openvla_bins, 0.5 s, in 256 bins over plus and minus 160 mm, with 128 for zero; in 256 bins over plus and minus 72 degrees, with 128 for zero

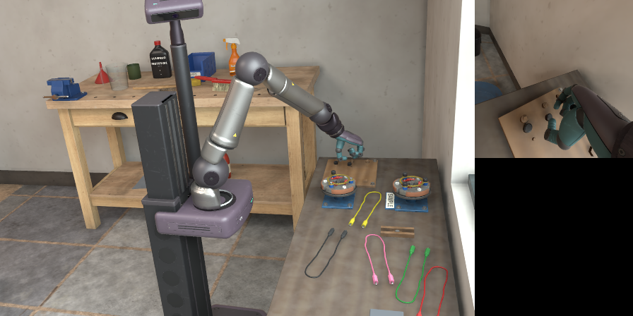R 405 10 1927, 10 92 39, 96 -18 19, 11, tips 18 28 106, 18 65 108, 6 43 74, -10 40 66, -22 39 59. Base. Camera 829, -10 -91 -39

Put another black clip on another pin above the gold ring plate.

129 140 132 129 128 128 9 128 132 128 128 124 128 128 128 128 128 128 128 128 128 128 128 128 128
